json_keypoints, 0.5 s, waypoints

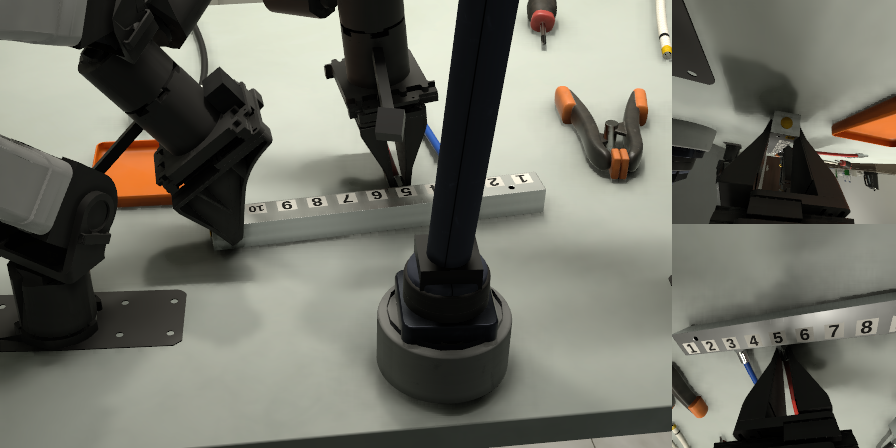R 219 14 21, 2 -11 -99, -15 98 -12, 10. L 165 168 18, 9 -61 -79, 99 14 1, 30. Camera -638 103 578, 82 -3 -58, -4 -100 -1
{"right": {"points": [217.4, 27.7, 139.9, 221.8, -0.8, 22.4, 217.2, 28.9, 18.9]}, "left": {"points": [154.5, 241.6, 112.1, 190.1, 171.9, 17.8, 140.7, 165.1, 17.4]}}

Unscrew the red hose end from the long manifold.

{"right": {"points": [230.0, -58.7, 117.3, 221.4, 2.2, 13.7, 218.7, 18.9, 25.8]}, "left": {"points": [155.0, 241.7, 112.8, 184.5, 171.9, 17.6, 144.3, 166.5, 17.7]}}
